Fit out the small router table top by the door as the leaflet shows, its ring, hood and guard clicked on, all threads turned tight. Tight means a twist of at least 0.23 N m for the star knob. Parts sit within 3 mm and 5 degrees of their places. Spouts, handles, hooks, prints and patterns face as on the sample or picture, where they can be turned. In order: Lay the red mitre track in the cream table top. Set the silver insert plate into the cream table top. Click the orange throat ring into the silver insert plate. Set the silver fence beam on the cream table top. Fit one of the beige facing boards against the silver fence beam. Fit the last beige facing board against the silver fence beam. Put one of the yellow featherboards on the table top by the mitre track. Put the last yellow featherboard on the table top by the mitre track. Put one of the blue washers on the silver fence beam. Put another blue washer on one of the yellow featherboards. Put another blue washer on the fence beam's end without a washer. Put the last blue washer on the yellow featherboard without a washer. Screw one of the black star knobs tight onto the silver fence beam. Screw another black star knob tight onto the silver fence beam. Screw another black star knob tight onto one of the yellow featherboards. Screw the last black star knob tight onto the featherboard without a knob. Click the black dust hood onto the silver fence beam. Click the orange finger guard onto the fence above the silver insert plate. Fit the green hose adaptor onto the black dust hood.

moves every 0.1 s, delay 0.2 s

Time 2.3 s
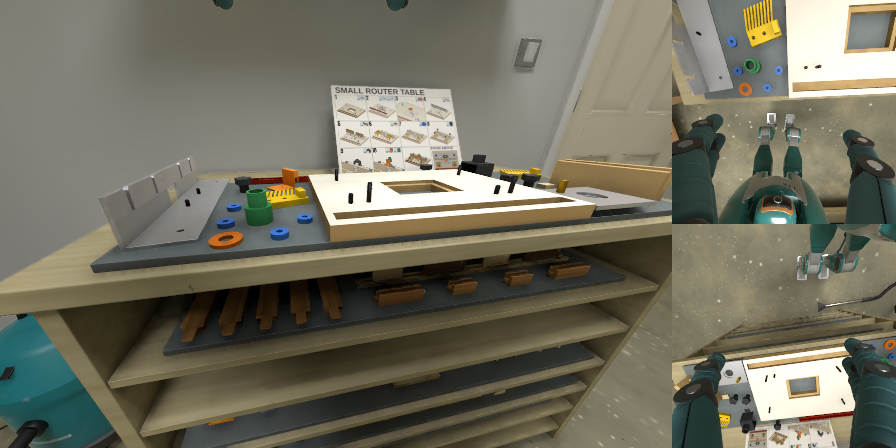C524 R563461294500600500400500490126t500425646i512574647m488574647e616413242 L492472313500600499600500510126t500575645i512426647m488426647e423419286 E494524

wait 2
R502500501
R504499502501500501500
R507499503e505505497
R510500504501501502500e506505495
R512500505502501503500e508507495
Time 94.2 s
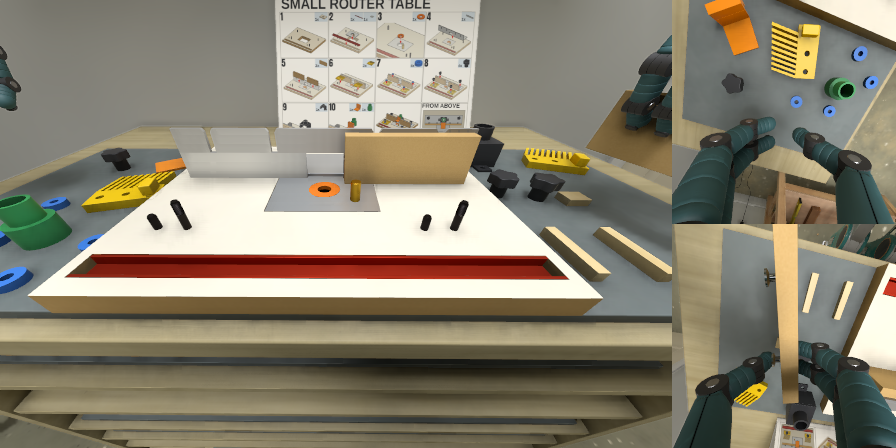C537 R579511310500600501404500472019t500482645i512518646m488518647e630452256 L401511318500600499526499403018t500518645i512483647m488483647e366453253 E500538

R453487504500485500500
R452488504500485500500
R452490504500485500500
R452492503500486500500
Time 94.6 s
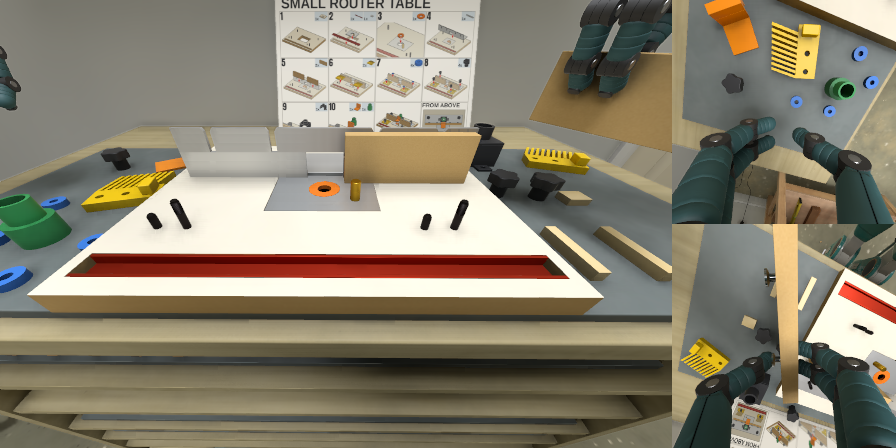C537 R559504312500600500412500452019t500482645i512518646m488518647e621453271 L401510318500600499526499403018t500518645i512483647m488483647e367451253 E500538

R452493503500486500500
R451493504500485501500
R451494504500485501500
R451495503500485500500e458490522
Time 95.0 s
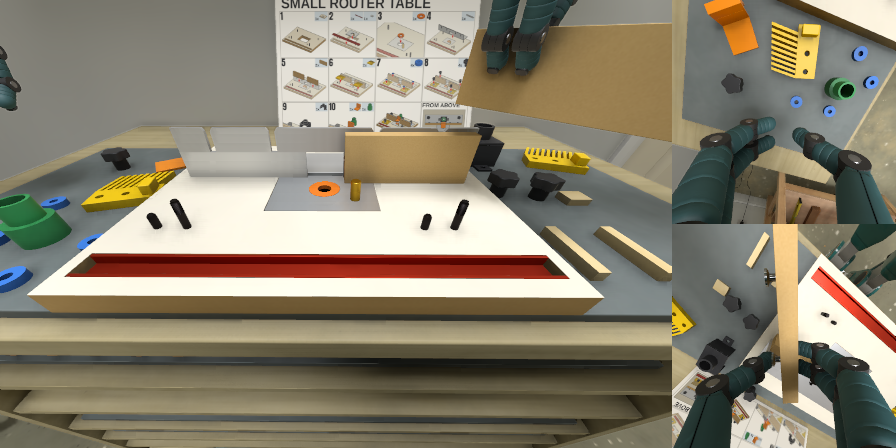C537 R538500313500600500425500434019t500482645i512518646m488518647e606455286 L401510318500600499526499403018t500518645i512483647m488483647e367451253 E500538

R452496503500485500500e458484518
R451497504500485500500e457488515
R451498504500485500500e455495513
R451499504500485500500e454499511
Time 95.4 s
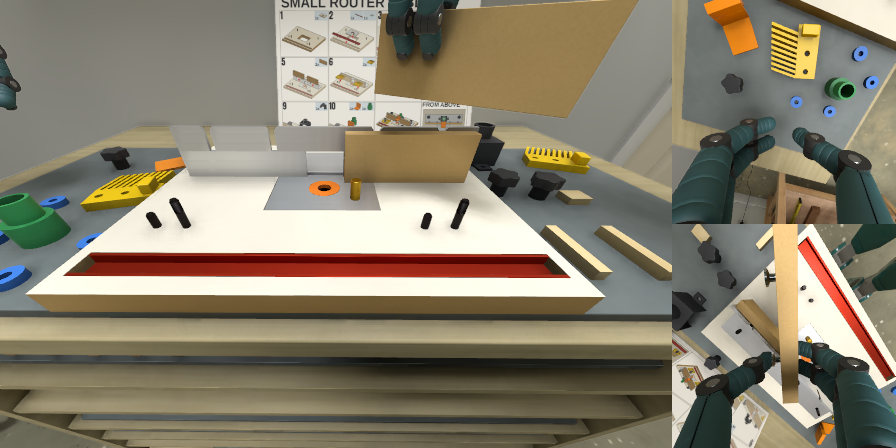C537 R517498315500600500442500419019t500482645i512518646m488518647e587451296 L401510318500600499526499403018t500518645i512483647m488483647e366451253 E500538

R451500503500485501500
R452500503501485501500
R452500504501485500500
R451503503500485500500
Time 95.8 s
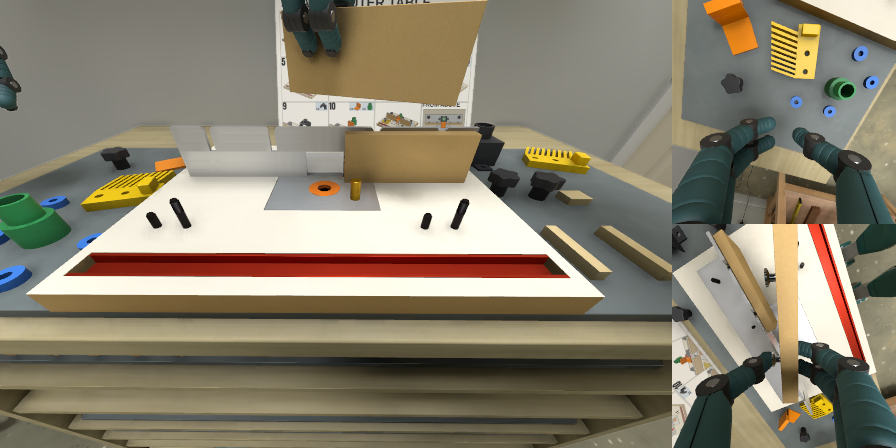C537 R495498317500600499462499408019t500482645i512518646m488518647e567450301 L401511318500600499526499403018t500518645i512483647m488483647e367451253 E500538

R451505503500485500500
R453507504500485500500
R459510503501487501500
R467514502501490501500
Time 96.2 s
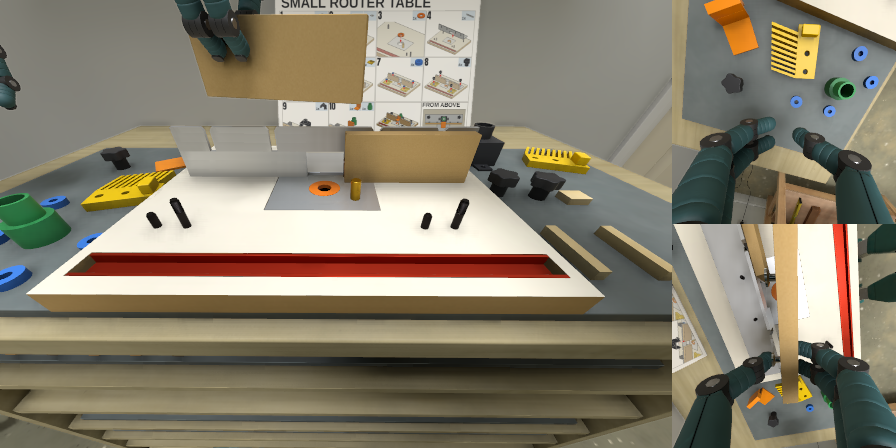C537 R474499318500600499484500401019t500482645i512518646m488518647e545450300 L401510318500600499526499403018t500518645i512483647m488483647e367451253 E500538

R481522502500494500500
R492528501
R499524501
R500515500501500501500
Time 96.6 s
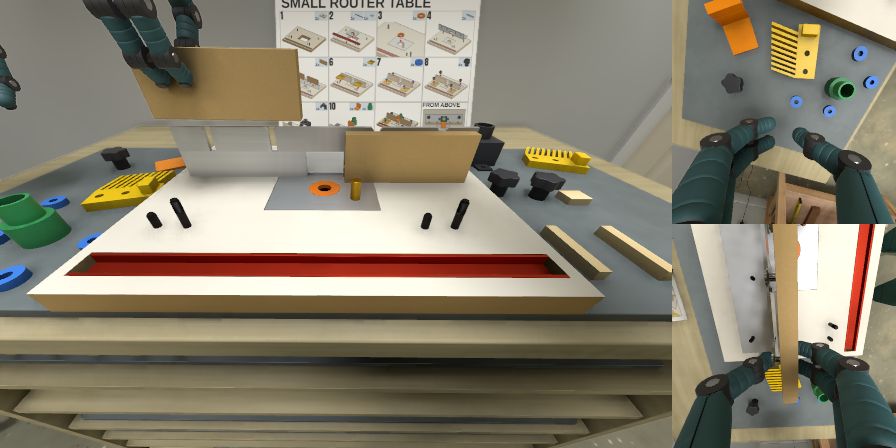C537 R460505319500600500499500400019t500482645i512518646m488518647e530453296 L401510318500600499526499403018t500518645i512483647m488483647e367451253 E500538

R500507500
R500502500
hold
hold
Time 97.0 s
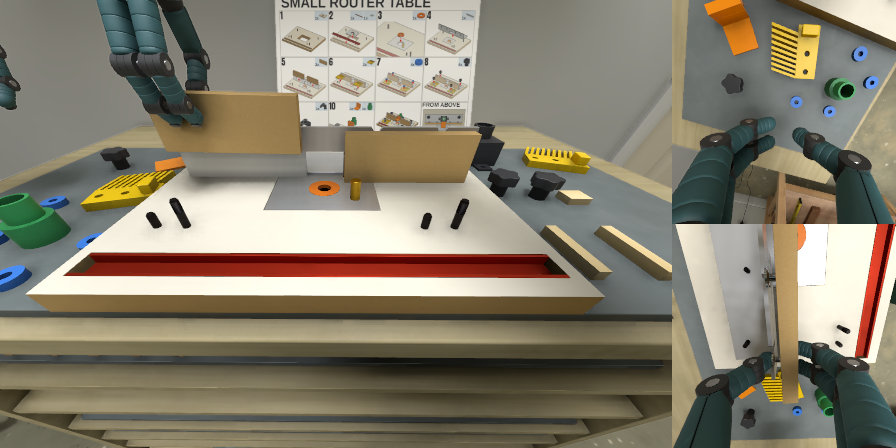C537 R459513319500600500500500400019t500482645i512518646m488518647e530457297 L401510318500600499526499403018t500518645i512483647m488483647e366451253 E500538

R500500500
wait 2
R500501502498500499500
R500501504497500498500
R500501506497500498500
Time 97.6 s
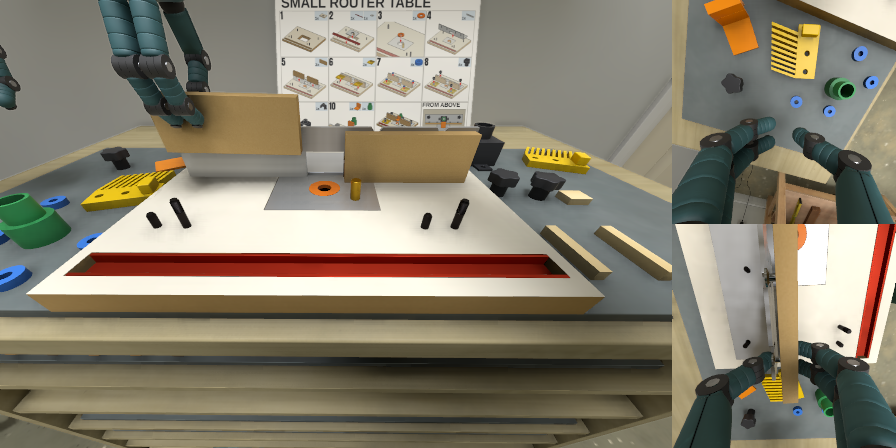C537 R459513320500600500500500400019t500482645i512518646m488518647e530457297 L401510318500600499526499403018t500518645i512483647m488483647e367451253 E500538

R500501506497499499500
R500504504
R500506501
R500507500
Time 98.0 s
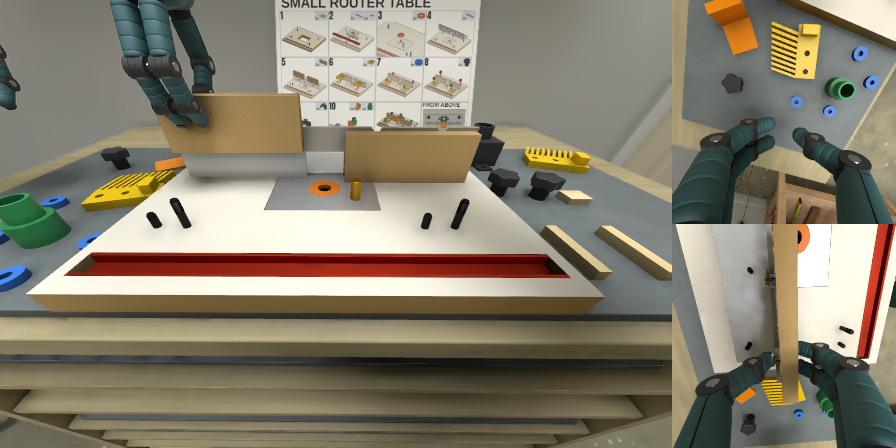C537 R459514322502600495500495400019t500482645i512518646m488518647e527457295 L401510318500600499526499403018t500518645i512483647m488483647e367451253 E500538

R500507500
R500508500
R500509500
R500510500
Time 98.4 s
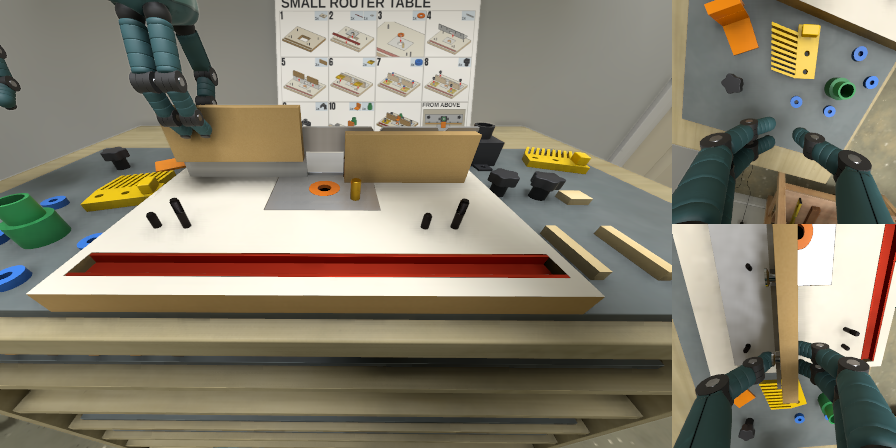C537 R459517322502600495500495400019t500482645i512518646m488518647e527459295 L401510318500600499526499403018t500518645i512483647m488483647e367451253 E500538

R500511500
R500511500
R500510500t500522490i500481492m500480492
R500506500t500508497i500493498m500493498
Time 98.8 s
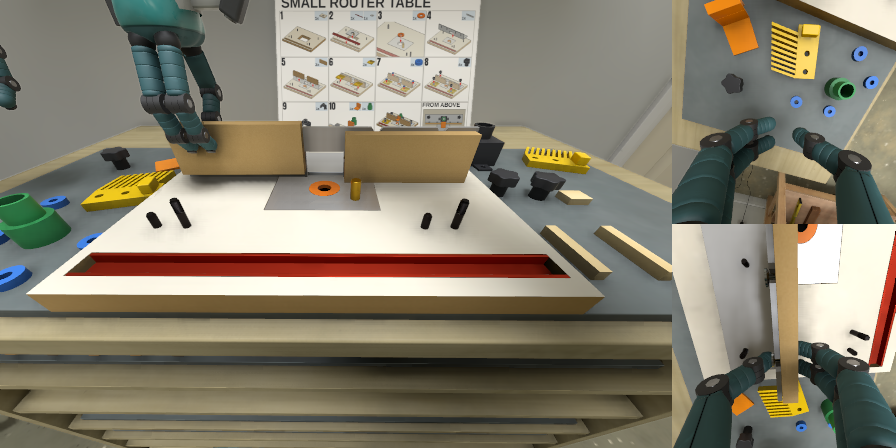C537 R459522322502600495500495400019t500482645i512518646m488518647e527461295 L401510318500600499526499403018t500518645i512483647m488483647e367451253 E500538

R500502500t500499500i500501500m500501500
Rt500498500i500502500m500502500
Rt500497500i500503500m500503500
Rt500496500i500504500m500504500
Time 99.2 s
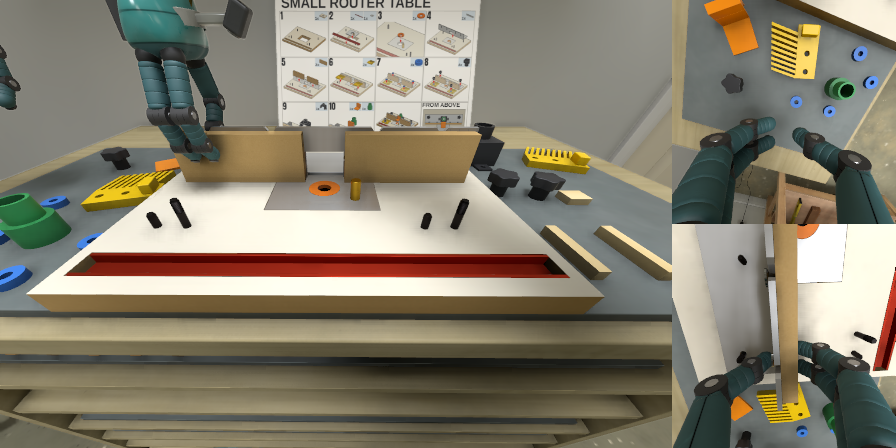C537 R459524322502600495500495400022t500480645i512519647m488519647e526463295 L401510318500600499526499403018t500518645i512483647m488483647e367451253 E500538

Rt500495500i500505500m500506500
Rm500504500
Ri500502500
hold
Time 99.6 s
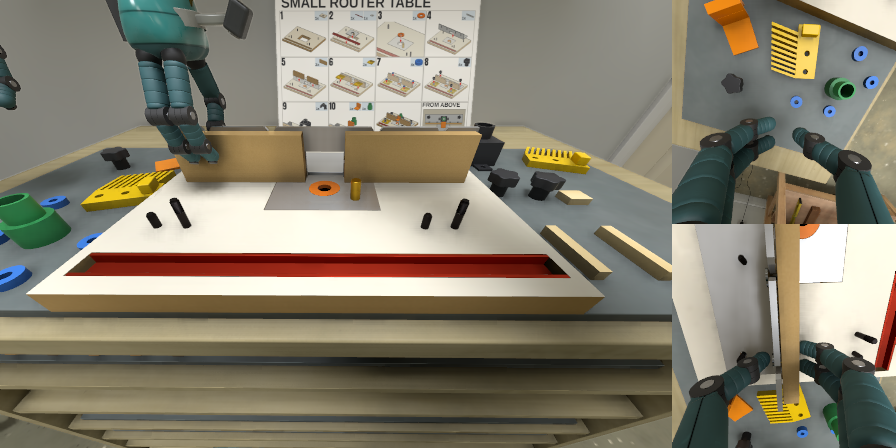C537 R459524322502600495500495400031t500475645i512524647m488524647e526463295 L401510318500600499526499403018t500518645i512483647m488483647e367451253 E500538

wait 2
R500493500
R500485500 L501499500t500505500i500496500m500496500
R501474500 L504495500t500508500i500492500m500492500
R505466500499501500500 L510494500
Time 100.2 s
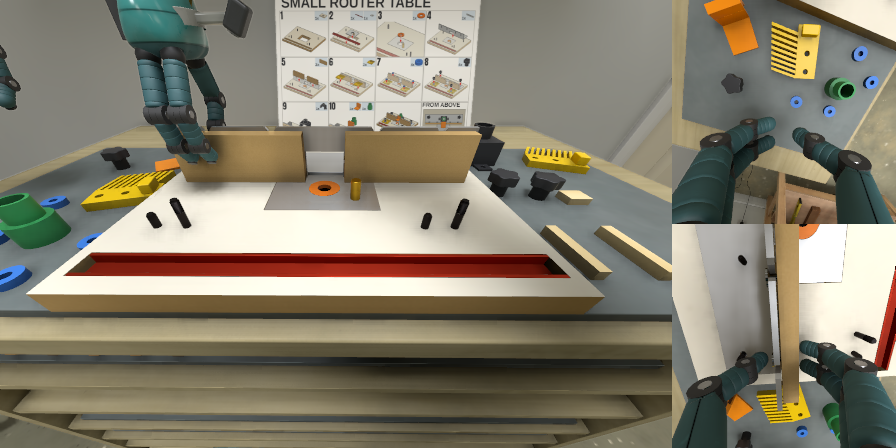C537 R459523322502600495500495400034t500474645i512525647m488525647e526462295 L401510318500600499526499403018t500518645i512483647m488483647e367451253 E500538

R518465503500502500500 L524500500
R534470505500502500500 L539510500
R549479507500503500500 L550522500
R559486508500505500500 L554530500
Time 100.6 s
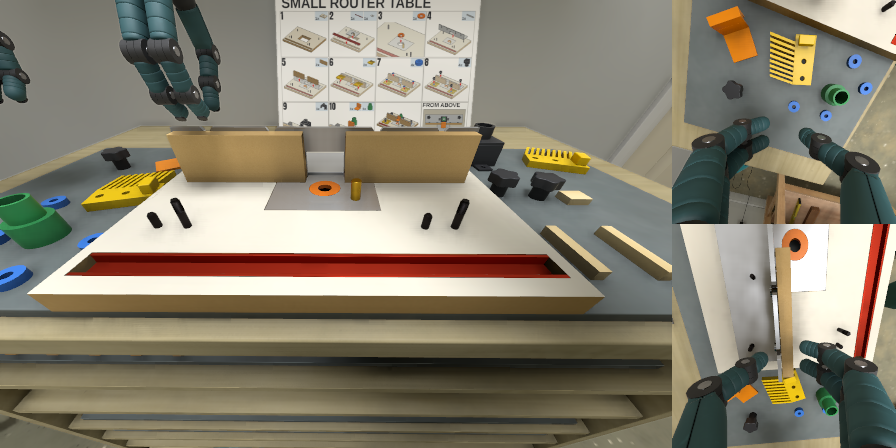C539 R460513322502600495502495400034t500474645i512525647m488525647e529458297 L405512316500600499528499404032t500525645i512476647m488476647e367455252 E500538

R563493509500505500500 L548532500
R564497509500505500500 L538530500
R564500509500505500500 L524524500
R564503509501505500500 L512516500
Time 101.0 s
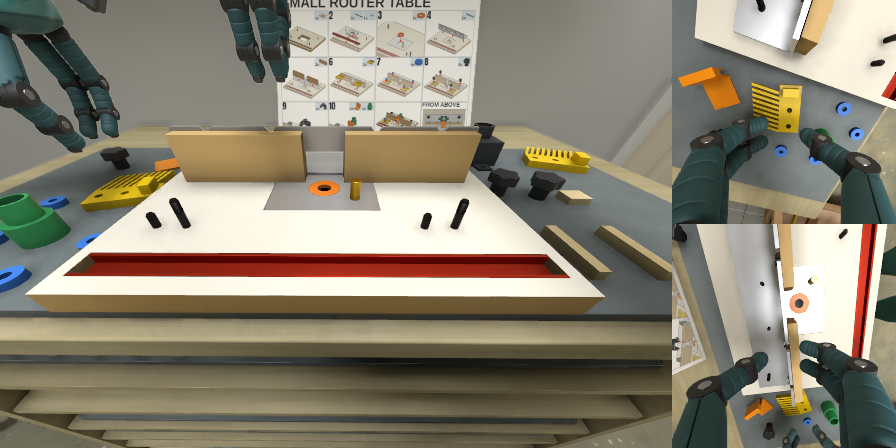C537 R486503326501600496493496400034t500474645i512525647m488525647e555453301 L428520318500600499526499403034t500526645i512475647m488475647e374461267 E500538

R564505509501505499500 L504508500
R564507509500505499500 L501503500
R563508509500504500500
R563509509500504500500
